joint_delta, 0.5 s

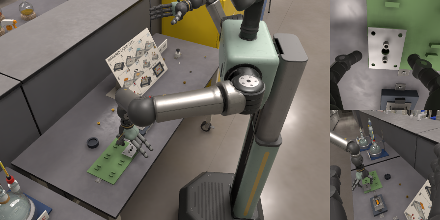R joints -14 44 69 133 -72 34 171, 401 -340 495, 66 74 -7, 74 -67 -5, 126, tips 0 -75 145, 23 74 147, 0 74 147, -23 74 147. L joints 89 20 -117 90 -62 0 -43, 520 103 48, 0 0 -100, 92 -40 0, 66, tips 0 43 145, 23 -102 129, 0 -41 147, -23 -103 129. Torso joints 793. Base. Camera 284 1030 1146, 6 -74 -67, -100 -8 0

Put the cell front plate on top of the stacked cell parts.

L491497498492505494503501t500499500i500499499m500499500r500501500 B500500500
